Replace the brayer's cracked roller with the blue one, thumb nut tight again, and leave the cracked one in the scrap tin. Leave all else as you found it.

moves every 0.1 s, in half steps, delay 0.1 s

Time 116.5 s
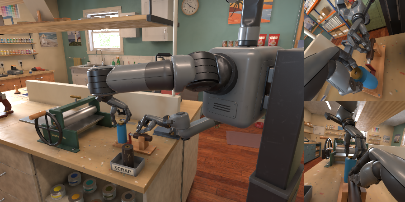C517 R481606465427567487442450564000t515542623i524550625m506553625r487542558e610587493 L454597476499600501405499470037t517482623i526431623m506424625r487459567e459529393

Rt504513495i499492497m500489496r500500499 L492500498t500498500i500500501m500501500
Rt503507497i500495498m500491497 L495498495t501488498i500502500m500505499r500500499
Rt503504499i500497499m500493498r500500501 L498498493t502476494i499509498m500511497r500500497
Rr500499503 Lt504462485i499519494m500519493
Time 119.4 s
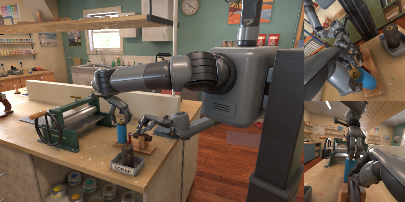C517 R481606465427567487442450564000t514542623i524549624m506552625r486543557e610587493 L454597476500600500401500517043t517482623i526423625m506422624r487459564e461530404

Rr500498504 L495502503500440500500r500500502
L496504501501436498500
L496502501501452498500
Rr500500501
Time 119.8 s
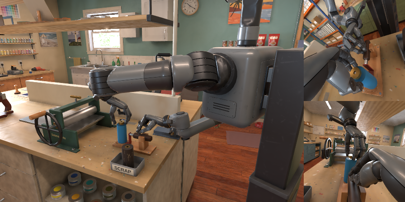C517 R481606465427567487442450564000t515542623i524549625m506552625r487541561e610587493 L454597476500600500403500475041t517482623i526424625m506424624r487460566e459529394

L495502503500496500500
hold
L498502501
L500502500
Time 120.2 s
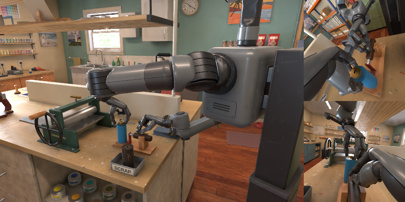C517 R481606465427567487442450564000t515542623i524549625m506552625r487541562e610587493 L454597476500600500405500470041t517482623i526424625m506424624r487460567e459529393

L504502501t501486498i499507499m500507499r500500499
L504502501t500498500i500503500m500503500r500501500
Lt500489498i500506499m500505499r500500499
Lt502475492i499513497m500513496r500500498
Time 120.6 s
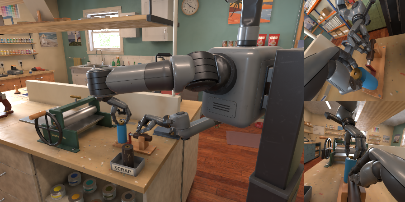C517 R481606465427567487442450564000t515542623i524549625m506552625r487541562e610587493 L455597476500600500405500470031t518476623i526428624m506429624r487460566e459529393

Lt499500501i500502501m500502501r500500501
Lt500507502i500497501
Lt502485496i499508498m500506498r500499500
Lt504464485i499518494m500516493r500500497
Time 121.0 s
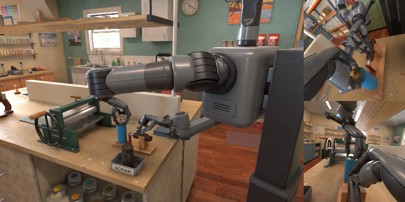C517 R481606465427567487442450564000t515542623i524549625m506552625r487541562e610587493 L455597476500600500404500470027t517474623i526430625m506432624r487460567e459529393

L498504501500502500500t507451473i498527490m500524488
L498502501500510500500t507454475r500500497
L498500501501522498500r500500497e502494521
L498500501501536498500r500500497
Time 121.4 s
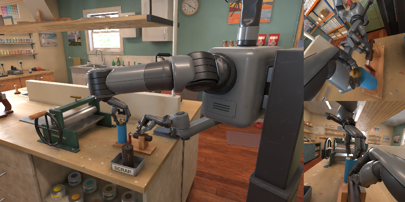C517 R481606465427567487442450564000t515542623i524549625m506552625r487541562e610587493 L455597476500600500402500478021t517471623i525432624m506434623r487460562e459529395

L498502501500546500500m500522490r500500497
L498502501500554500500r500500497
L498500499498550499500
L496500499498532499500t500455475i498527490m500519491r500499498
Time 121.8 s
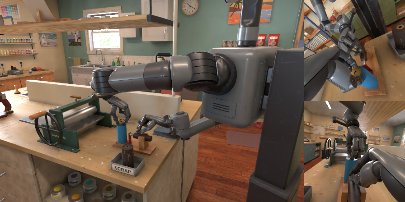C517 R481606465427567487442450564000t515542623i524549625m506552625r487541562e610587493 L455597477500600500401500513020t525470623i526431624m506438623r487460559e461530405

L497502497
Lt495456476m500517492r500499499
Lt494457477m500516492r500499499
Lt495468486i499519494m500512495
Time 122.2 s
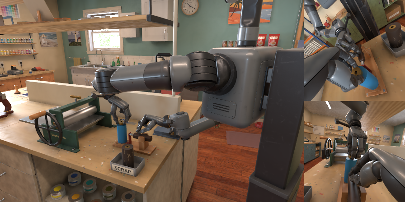C517 R481606465427567487442450564000t515542623i524549625m506552625r487541562e610587493 L455597477500600500401500517020t526470623i526430624m506438623r487458557e462531406

Rr500500501 Lt498490498i500506499m500504499
Rr500500502 Lt500501500i500499500m500499500r500501501
Lt500501500i500499500
Lt499501500i500498500m500498500
Lt499501500i500498500m500498500
